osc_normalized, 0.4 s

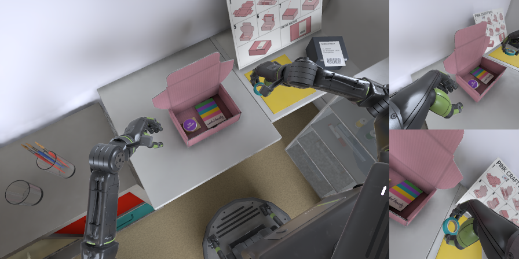R 499 -213 104, -2 0 -100, 100 0 -2, 40, tips 15 17 125, 24 72 126, 7 73 125, -10 40 57, -22 41 52. L 494 180 141, -18 -46 -87, -94 35 1, 35, tips 15 -22 125, 21 -71 125, 4 -72 125, -13 -72 122, -28 -74 109. Base. Camera 176 209 903, 34 -17 -92, -49 -87 -2

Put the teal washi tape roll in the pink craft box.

[0.120, 0.713, 0.024, 0.000, 0.000, 0.000, 0.47, 0.000, 0.000, 0.000, 0.000, 0.000, 0.000, 0.000, 0.000, 0.000, 0.000, 0.000, 0.000, -0.002, 0.006, -0.005, -0.001, 0.005, 0.000, 0.000, 0.000, 0.000, 0.27, 0.000, 0.000, 0.000, 0.000, 0.000, 0.000, 0.000, 0.000, 0.000, 0.000, 0.000, 0.000, 0.000, 0.000, 0.000, 0.000, 0.000, 0.000]
